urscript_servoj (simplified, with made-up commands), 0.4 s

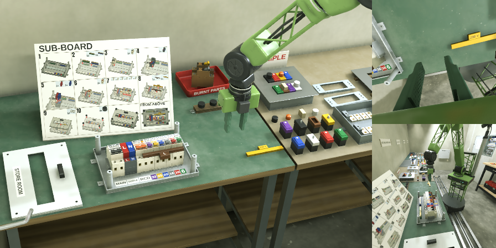R joints 3 27 116 0 37 35, 734 -31 106, 1 0 -100, -62 -78 -1, 38. Torso joints 566. Base. Camera 176 1213 1165, 40 -68 -61, -84 -54 5
servoj([0.0478, 0.4787, 2.0167, 0.0050, 0.6402, 0.6190])
rq_move(162)
set_torso([0.566])
set_base([0.000, 0.000, 0.0000])

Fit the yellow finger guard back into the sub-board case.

servoj([0.1678, 0.4678, 2.1295, -0.0014, 0.5419, 0.5045])
set_base([0.000, 0.000, -0.0003])
